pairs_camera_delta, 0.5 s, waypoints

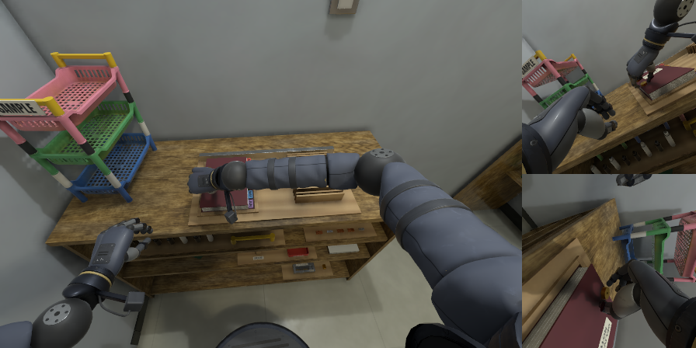R -181 45 697, -10 10 99, -99 5 -10, 18, tips 15 24 124, 15 70 125, 6 44 74, -10 40 66, -21 39 59. L -292 158 541, 7 12 99, 7 99 -13, 8, tips 15 -35 124, 21 -58 126, 4 -58 125, -12 -59 122, -28 -61 109. Base. Head -8 48. Camera 612, 0 -66 -75

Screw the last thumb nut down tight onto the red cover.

R: position x=+1 y=+1 z=+1 rotation rx=+8.2 ry=-3.7 rz=-5.7 grip=-9 thumb thumb_x=+0 thumb_y=+6 thumb_z=+0 index index_x=+0 index_y=-10 index_z=+0 middle middle_x=+0 middle_y=+0 middle_z=+0 ring ring_x=+0 ring_y=+0 ring_z=+0 little little_x=+0 little_y=+0 little_z=+0 | L: position x=+0 y=+0 z=+0 thumb thumb_x=+0 thumb_y=+0 thumb_z=+0 index index_x=+0 index_y=+1 index_z=-1 middle middle_x=+0 middle_y=+0 middle_z=+0 ring ring_x=+0 ring_y=-1 ring_z=+0 little little_x=+0 little_y=+0 little_z=+0 | base forward=+0 left=+0 turn_left=+0.0 | head pan=+0.1 tilt=-0.1
